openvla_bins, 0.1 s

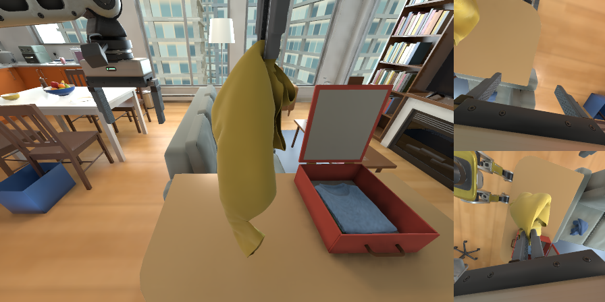R 57 -143 229, 0 83 56, -50 -49 72, 7. L -214 -78 384, 0 83 56, -100 0 0, 110. Base. Head 0 34. Camera 543, 0 -83 -56

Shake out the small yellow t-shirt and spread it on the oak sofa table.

128 128 128 128 128 128 19 128 128 128 128 128 128 255 128 128 128 128 128
